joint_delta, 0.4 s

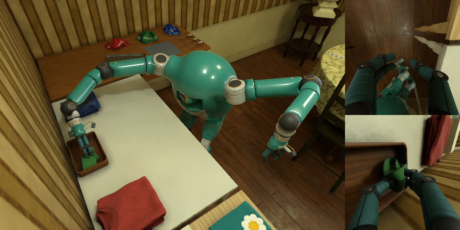R joints 110 70 -78 63 137 -57 -60, 714 -220 76, 31 66 -68, 29 62 73, 5, tips 0 -17 146, 12 5 147, -12 6 147. L joints 117 142 -83 125 -70 90 -22, 285 500 102, 0 -1 -100, 85 -52 1, 30, tips 0 24 146, 12 -23 146, -12 -23 147. Torso joints 315. Base. Camera 1013 462 958, -59 -40 -71, -55 83 -1

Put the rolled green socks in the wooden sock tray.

R497501501501500502499495t500518492i500487494m500485493 L500500500500500500500501t500499499i500500500m500500500 B500500500
